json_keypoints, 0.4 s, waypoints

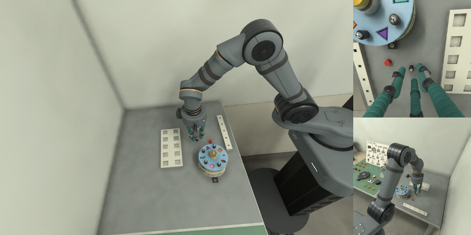R 538 -124 51, -7 -7 -99, 75 66 -10, 31. Base. Camera 597 338 711, 3 -67 -74, -100 5 -9
{"arm": {"points": [546.2, -115.5, 170.8, 518.9, -140.8, 54.0, 556.8, -107.6, 48.9]}, "base": [0.0, 0.0, 0.000]}

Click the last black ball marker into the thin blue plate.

{"arm": {"points": [532.5, -129.2, 167.3, 513.5, -146.0, 47.3, 551.5, -112.6, 47.3]}, "base": [0.0, 0.1, 0.000]}
